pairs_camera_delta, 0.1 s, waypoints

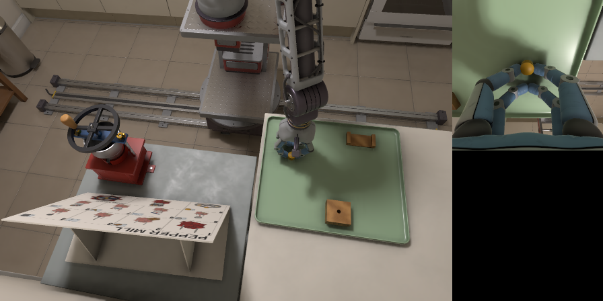R 194 -5 909, 7 46 88, -99 -8 13, 16, tips 19 -16 146, 18 16 146, -18 6 143, -18 -6 143. Base. Camera 832, -7 -46 -88

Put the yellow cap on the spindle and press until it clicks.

position x=+0 y=-2 z=-4 rotation rx=-0.6 ry=+0.1 rz=-0.1 grip=-15 thumb thumb_x=+0 thumb_y=+8 thumb_z=-3 index index_x=+0 index_y=-12 index_z=-4 middle middle_x=+0 middle_y=-2 middle_z=+0 ring ring_x=+0 ring_y=+1 ring_z=+0 | base forward=+0 left=+1 turn_left=+0.0
